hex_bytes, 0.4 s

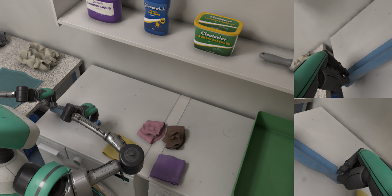R -280 1126 931, 4 99 9, 42 -10 90, 0, tips 15 38 125, 22 51 126, 2 49 125, -12 47 121, -27 49 109. L -470 1126 1020, 5 99 9, -46 10 -88, 0, tips 16 -37 125, 22 -51 126, 4 -51 126, -13 -47 122, -27 -49 109. Base. Camera 2066, 0 72 69, 100 0 0

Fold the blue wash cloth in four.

8056F09078647FD7FFFFF80080080080080080080080080080080080080080080080691490D7858097FAFFF800800800800800800800800800800800800800800800800800800
